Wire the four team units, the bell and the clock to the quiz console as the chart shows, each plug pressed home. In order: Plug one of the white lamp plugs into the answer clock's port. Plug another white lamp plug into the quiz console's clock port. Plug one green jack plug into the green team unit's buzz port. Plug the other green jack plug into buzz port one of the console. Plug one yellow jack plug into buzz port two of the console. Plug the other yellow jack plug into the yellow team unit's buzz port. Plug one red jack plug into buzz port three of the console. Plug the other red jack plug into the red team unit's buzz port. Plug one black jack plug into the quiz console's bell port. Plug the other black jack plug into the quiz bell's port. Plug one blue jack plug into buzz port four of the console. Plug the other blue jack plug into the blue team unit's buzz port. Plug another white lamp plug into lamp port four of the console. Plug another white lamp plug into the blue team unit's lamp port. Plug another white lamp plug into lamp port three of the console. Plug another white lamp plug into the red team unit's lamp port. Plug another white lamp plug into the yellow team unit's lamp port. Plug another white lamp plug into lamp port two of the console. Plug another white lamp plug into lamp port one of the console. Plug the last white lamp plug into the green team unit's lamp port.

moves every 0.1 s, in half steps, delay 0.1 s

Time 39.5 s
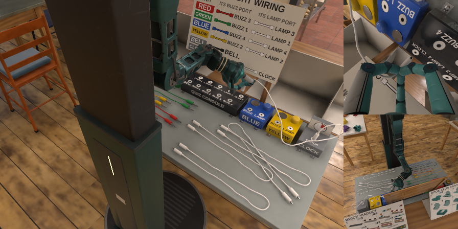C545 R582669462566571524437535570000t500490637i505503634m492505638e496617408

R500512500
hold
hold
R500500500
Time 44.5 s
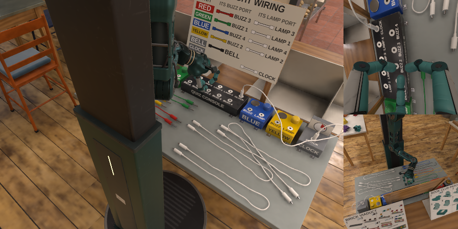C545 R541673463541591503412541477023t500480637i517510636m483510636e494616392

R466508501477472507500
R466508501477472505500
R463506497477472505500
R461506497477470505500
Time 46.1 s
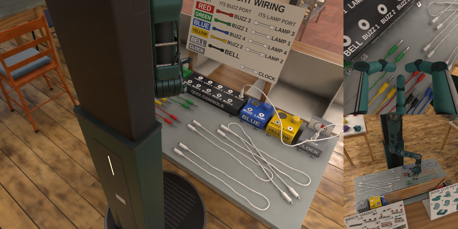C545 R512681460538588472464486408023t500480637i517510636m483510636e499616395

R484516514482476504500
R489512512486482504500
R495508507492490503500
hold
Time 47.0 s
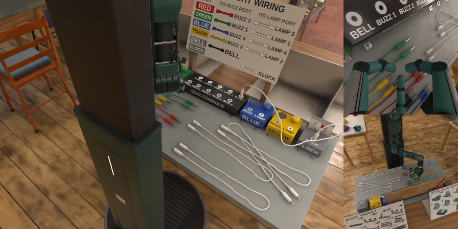C545 R509684462540586468480474405023t500480637i517510636m483510636e497617401

R535548473
R524536481
R512526488502500500500
R507518495
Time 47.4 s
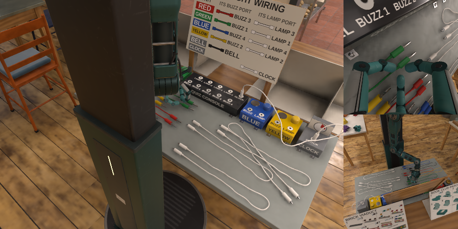C545 R516693458540586468480474406023t500480637i517510636m483510636e497617398

R502512500
R500506500
R500502500
hold
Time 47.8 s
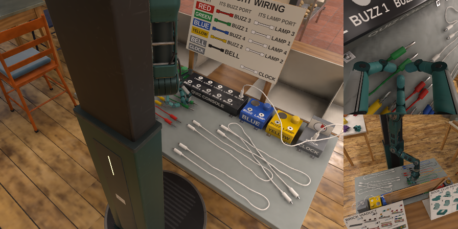C545 R516695457540586468480475405022t500481636i517510636m483510636e497617398

hold
hold
R500502500t500505500i496498500m504498500
R502504500
Ri496498500m504498500
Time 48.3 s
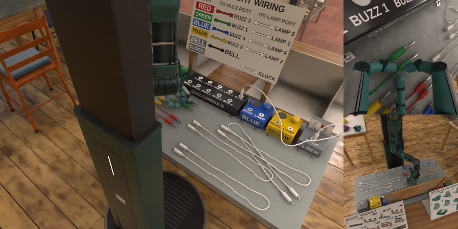C545 R516695458540586469480475405019t500483636i515509637m484509636e497617398

Rt500504500i496497500m504498500
R500502498t500504500i498499500m504498500
Rt500504500i501500500m504498500
Rt500504500m504498500
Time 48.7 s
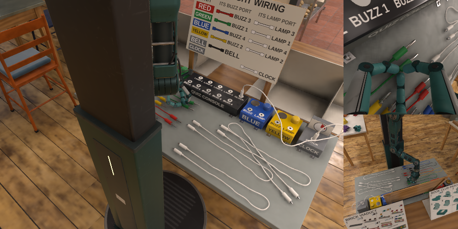C545 R516695457541586469480475405010t500488636i512507636m489507636e497617398

Rt500499500m502499500
Rt500503498i494497497m505497497
Rm505497496
hold
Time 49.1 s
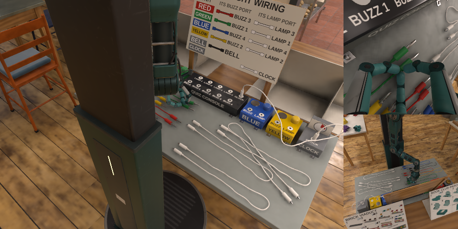C545 R516696457540586469480475405007t500489636i511506635m490506637e497617398

Rt500504498i495497498
R500496500t500504497m506497495
R500488498t500505497i495497498m507496495
R500474498t500506496i495497498m508496494
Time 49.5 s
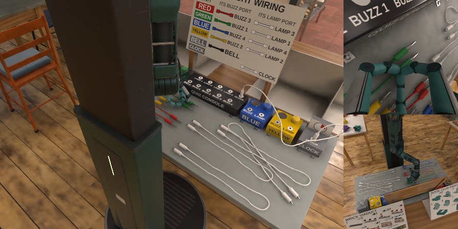C545 R516695457540586468480475405004t500489636i508505633m491505637e497617398

R500466500t500506496i496498498m508495494
R500476500t500507496i496498498
R500490500i496497498m510494493
Rt500508495i495497497m510494492
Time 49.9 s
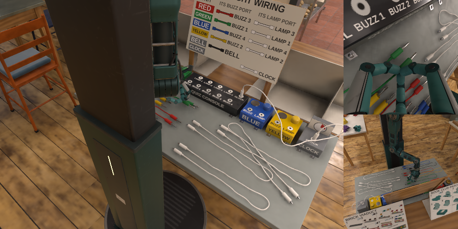C545 R516690457540586469480475405002t500490636i506503633m491505636e497616396

Ri494497496m511493491
Rt500509493i493496495m512493490
hold
R498496502502502500500t500510493i492496494m513492489
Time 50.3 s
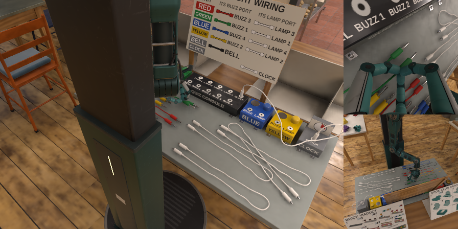C545 R516690457540586468480475405001t500490636i505503633m491505637e497616396

R489484508511508505500
R478468515521514507500t500511492i491495493m515491488
R473462522528518510500
R474462528530520510500t500512491i490494491m516491486
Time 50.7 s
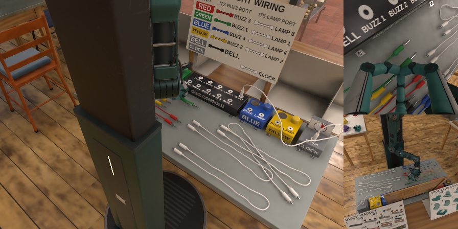C545 R513686460535590475474484405001t500490637i505503633m491505637e498616394

R479466535530520510500
R483468541528520510500t500514490i488493490m517490485
R488470546526520511500m518490484
R493472549528520510500
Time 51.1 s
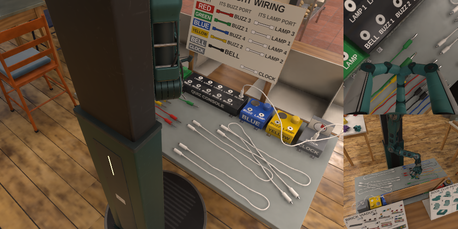C545 R508679467525596490461500408000t500490637i505503634m491505637e499616392

R493474549528520510500
R492472547528520512500
R490470546528520512500
R490470544528520512500
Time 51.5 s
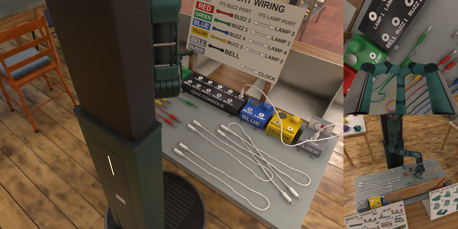C545 R507673478517598506448514416000t500490637i505503634m491505637e498616394

R490468542528518512500
R490466542526518513500
R490466544526518513500
R490466546528518512500
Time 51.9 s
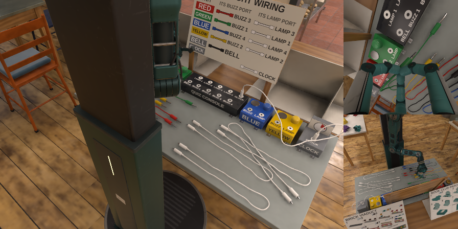C545 R504665489509596525433525430000t500490637i505503634m491505637e498617397

R492472547528518512500
R497478549528518514500
R499488551528520514500
R499498551526518515500
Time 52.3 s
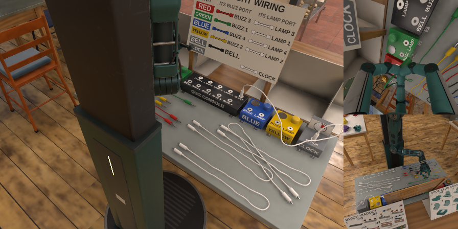C545 R503661498505591541424530443000t500490637i505503634m491505637e497617399

R499506549527518517500
R498512545527518517500
R500514526528518512500
R499514506527518506500
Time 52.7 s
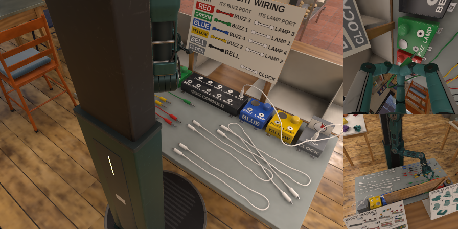C545 R502662508501582557414530459000t500490637i505503634m491505637e497617403

R499514494527518502500
R499514494527518502500
R500516498518512501500
R500516500
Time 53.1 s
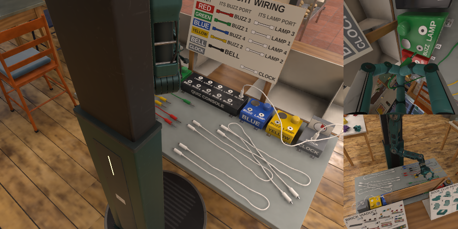C545 R502664508508570571409534476000t500490637i505503634m491505637e498617400

R500512502
hold
R500502500
hold
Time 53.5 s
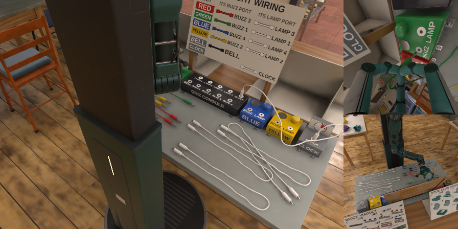C545 R502667508508569572409534478000t500490637i505503634m491505637e498617401

hold
R500502500
R498506502
R498510502
R500512500
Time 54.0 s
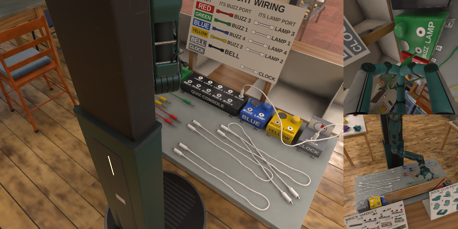C545 R502667509508569572409534478000t500490637i505503634m491505637e498617401

R500512500
R500512500
R500512498
R499510494
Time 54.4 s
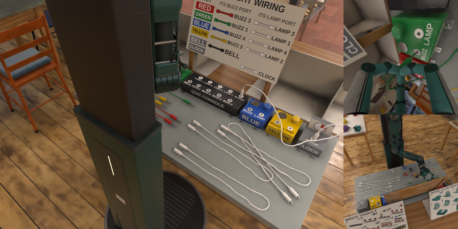C545 R502670509508569572409534478000t500490637i505503634m491505637e497617402

R499508492
R499510490
R499510492t500515489i487493488
R499512494
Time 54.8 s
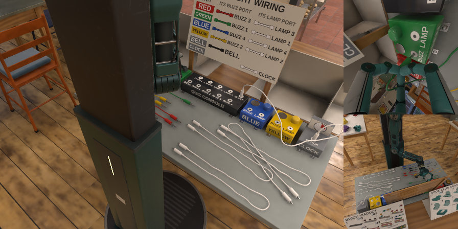C545 R502672507508569572409534478000t500491637i505503634m491505637e498617401

R500512498
R500514500498500502500
R502516500t500516487i485492486m521488481
R502516500t500518486i483490484m522487478
